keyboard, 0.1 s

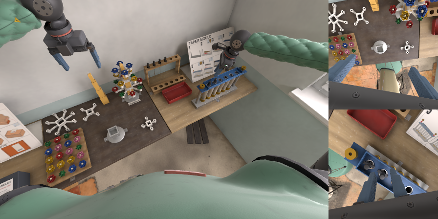R 301 583 608, -20 98 6, 26 -1 97, 28. L -312 370 423, 0 100 0, 99 0 12, 110. Base. Camera 842, 0 85 52, 100 0 0

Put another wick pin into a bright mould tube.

R> a17 r4 w14 e5
